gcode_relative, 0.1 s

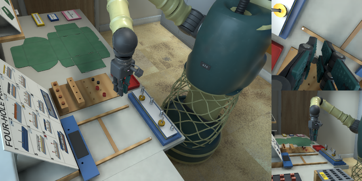R 693 -133 146, 0 -1 -100, 100 0 0, 12. Base. Camera 1132 301 756, -55 -45 -70, -70 71 11

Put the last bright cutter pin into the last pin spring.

G91 G1 X-5.9 Y21.8 Z1.6 A0.0 B0.0 C0.0 S0.0
